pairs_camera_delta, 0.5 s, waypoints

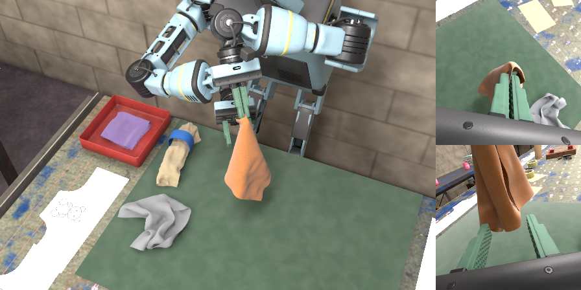R 59 -12 1444, 12 85 -51, -99 12 -4, 49. L 61 -75 1267, 20 97 13, -97 21 -12, 2. Base. Camera 2158, -3 -66 -75

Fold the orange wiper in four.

R: position x=+0 y=+9 z=-5 rotation rx=-0.1 ry=-0.1 rz=-0.1 | L: position x=+0 y=+0 z=-1 rotation rx=+0.0 ry=+0.0 rz=-0.1 grip=-2 | base forward=+0 left=+1 turn_left=+0.0
